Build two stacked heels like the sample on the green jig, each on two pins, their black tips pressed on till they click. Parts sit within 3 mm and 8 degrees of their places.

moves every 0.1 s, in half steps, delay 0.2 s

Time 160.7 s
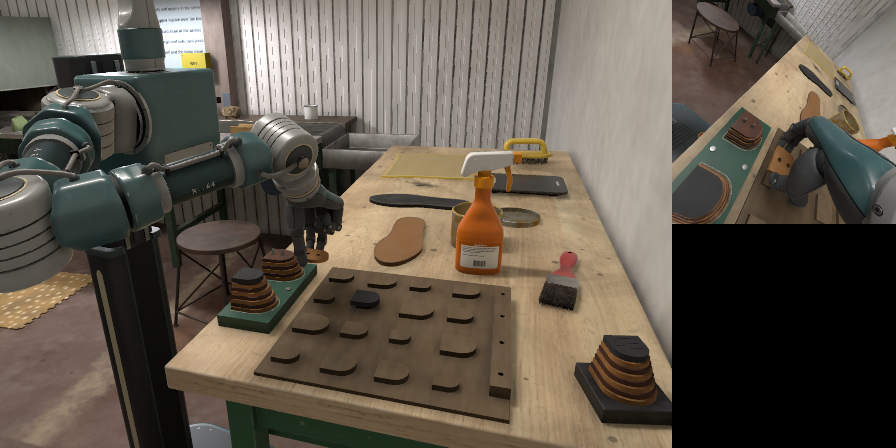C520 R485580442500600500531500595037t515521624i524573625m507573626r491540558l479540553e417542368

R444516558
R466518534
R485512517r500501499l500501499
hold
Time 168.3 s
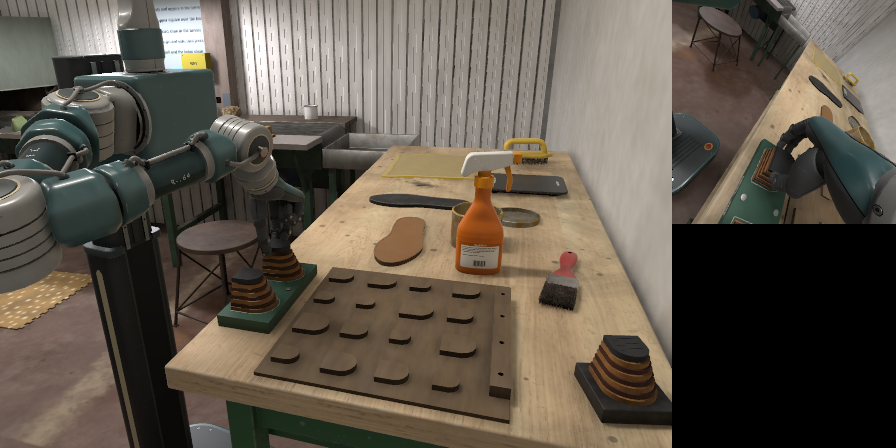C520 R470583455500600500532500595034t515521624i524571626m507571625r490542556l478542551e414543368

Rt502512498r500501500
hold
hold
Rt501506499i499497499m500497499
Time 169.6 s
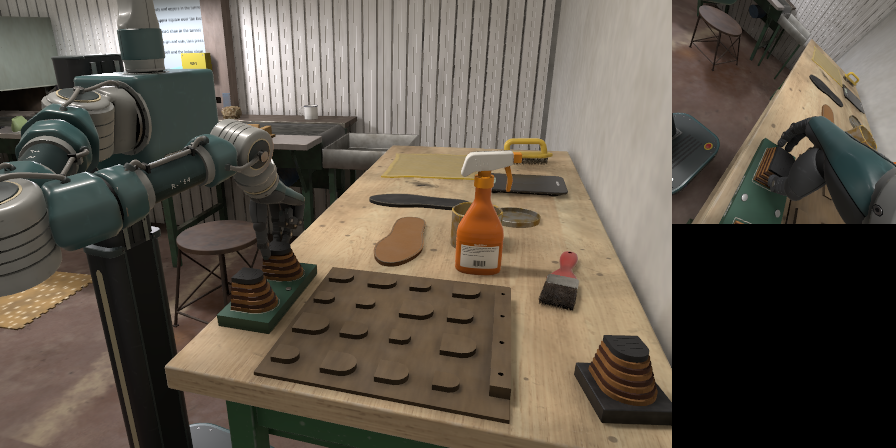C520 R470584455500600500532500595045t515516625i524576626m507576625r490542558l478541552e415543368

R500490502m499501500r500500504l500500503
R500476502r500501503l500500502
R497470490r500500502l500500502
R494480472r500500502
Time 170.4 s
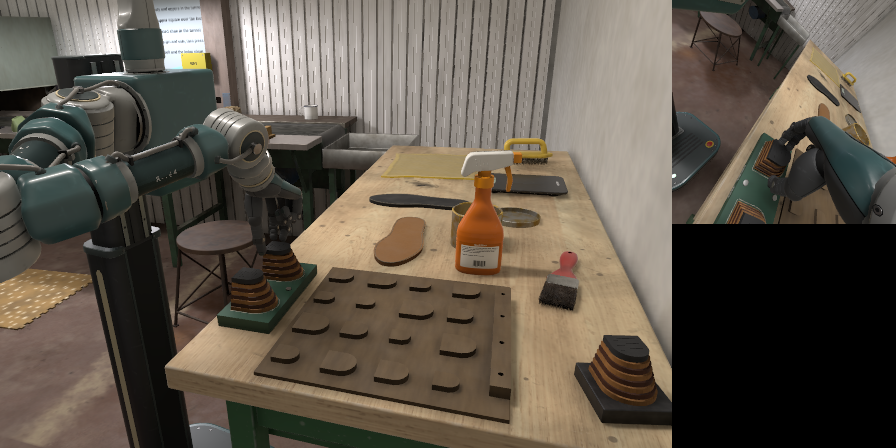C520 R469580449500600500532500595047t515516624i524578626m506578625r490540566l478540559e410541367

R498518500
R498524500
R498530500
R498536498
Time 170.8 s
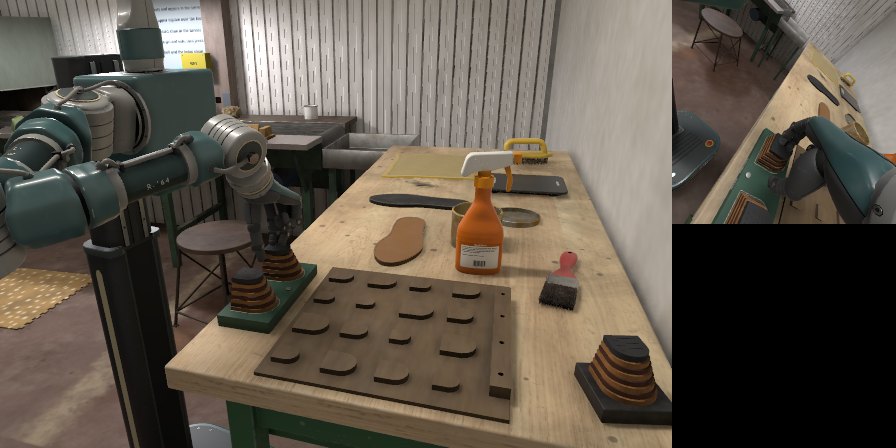C520 R469582447501600502531498595047t515516624i524578625m506577624r490540566l478540559e406541367

R498538498i499501501m501501502
Rm501502502
Rm501503503
Ri499503502
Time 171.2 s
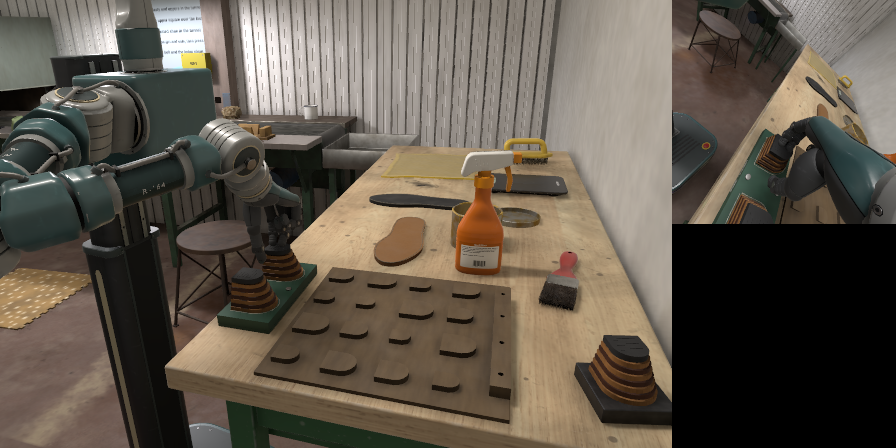C520 R470582448502600504531495595045t515516624i524576624m506576624r490540566l478540559e405542366

Rm501504503
R498532498t500497500i499506502m501508503
R500518498t500492500i499514502m501515503
R500498498t500489500i499519501m502520502
R504474502i499520500m502521502
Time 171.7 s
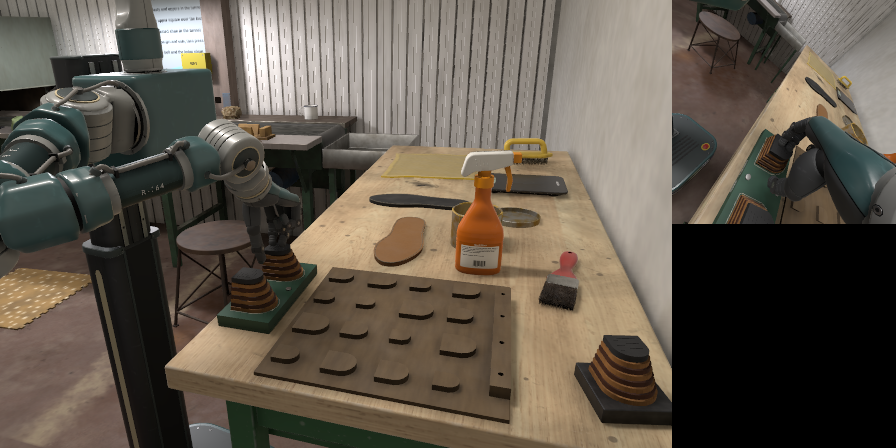C520 R469582447502600504531495595047t515514625i524577625m506577624r490540566l478540559e405542366

R512448503i499511499m501517500e524472500
R530428496i500498499m499500499e530466500
R545424487i501493500m499492499e542468505
R559424482e549474507
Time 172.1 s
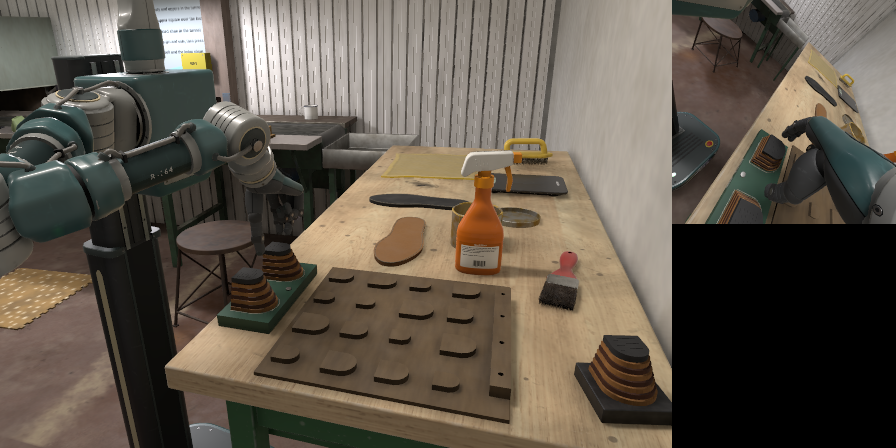C520 R471575446500600501531499595078t515505625i523597626m508599626r490540566l478540559e408540366

R561428482m500495500e549472509
R549442487
R534460492
R516480497500500500500
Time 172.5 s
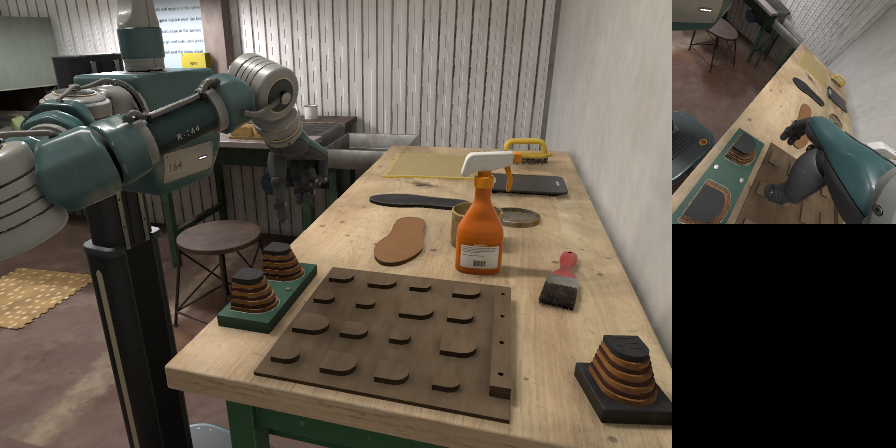C520 R483561443500600500531500595071t515504624i524590626m507590626r490540566l478540559e417534368

R506492502
hold
hold
hold
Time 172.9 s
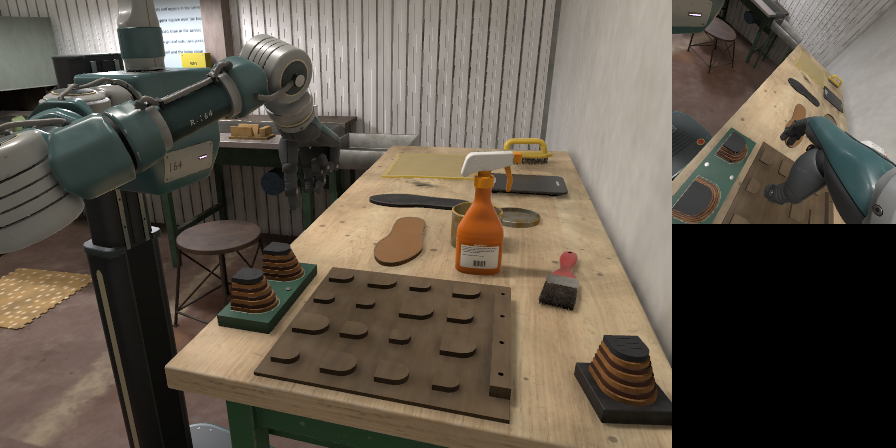C520 R486557442500600500531500595070t515504624i524590626m507589626r490540566l478540559e421532368

hold
hold
R498502502
hold
hold
R498500504
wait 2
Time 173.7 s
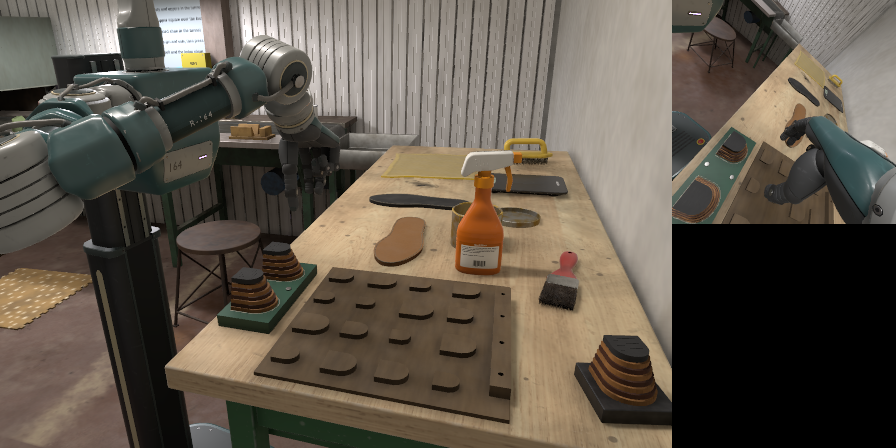C520 R486557441500600500531500595070t515504624i524590626m507589626r490540566l478540559e421532368

hold
hold
hold
hold
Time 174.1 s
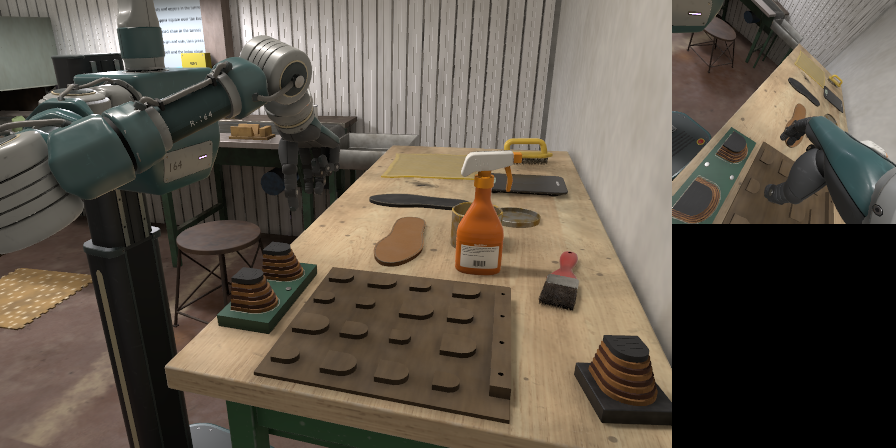C520 R486557442500600500531500595070t515504624i524590626m507589626r490540566l478540559e421532368

hold
hold
hold
hold
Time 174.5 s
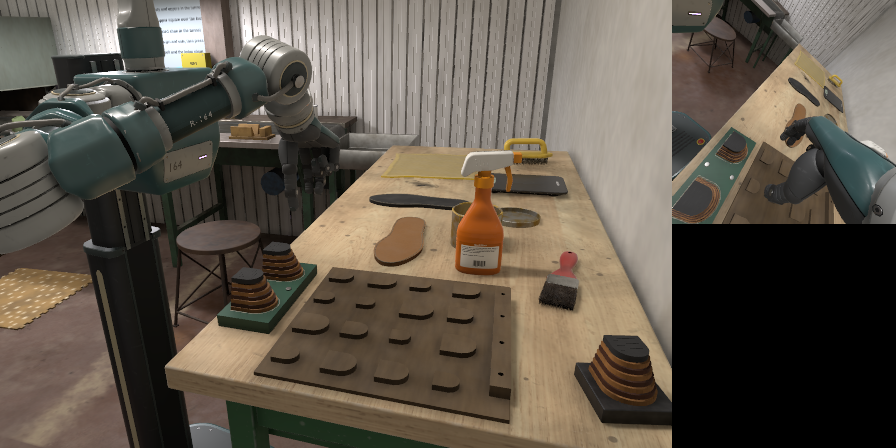C520 R486557442500600500531500595070t515504624i524590626m507589626r490540566l478540559e421532368

done
